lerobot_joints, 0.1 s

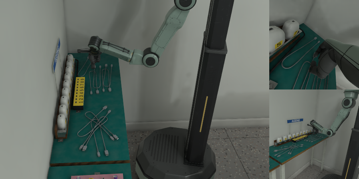R joints -6 18 91 -37 -99 72, 622 -66 36, 0 0 -100, 25 -97 0, 8, tips 22 37 129, 23 75 131, 8 53 90, -14 48 80. Torso joints 653. Base. Camera 97 1732 1114, 11 -82 -56, -99 -16 4
{"j1.pos": -5.6, "j2.pos": 17.5, "j3.pos": 91.3, "j4.pos": -37.1, "j5.pos": -99.5, "j6.pos": 71.6, "grip.pos": 7, "thumb_x.pos": 22.3, "thumb_y.pos": 36.9, "thumb_z.pos": 128.8, "index_x.pos": 23.5, "index_y.pos": 75.4, "index_z.pos": 131.0, "middle_x.pos": 7.9, "middle_y.pos": 52.7, "middle_z.pos": 89.6, "ring_x.pos": -13.5, "ring_y.pos": 48.1, "ring_z.pos": 79.6, "t1.pos": 652.9, "forward.pos": 0.0, "left.pos": 0.0, "turn_left.pos": 0.0}

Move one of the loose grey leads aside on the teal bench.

{"j1.pos": -5.5, "j2.pos": 17.7, "j3.pos": 90.6, "j4.pos": -37.2, "j5.pos": -99.5, "j6.pos": 72.0, "grip.pos": 7, "thumb_x.pos": 22.4, "thumb_y.pos": 36.7, "thumb_z.pos": 128.8, "index_x.pos": 23.3, "index_y.pos": 75.5, "index_z.pos": 130.9, "middle_x.pos": 7.9, "middle_y.pos": 52.9, "middle_z.pos": 89.2, "ring_x.pos": -13.3, "ring_y.pos": 48.2, "ring_z.pos": 80.0, "t1.pos": 652.9, "forward.pos": 0.0, "left.pos": 0.0, "turn_left.pos": 0.0}
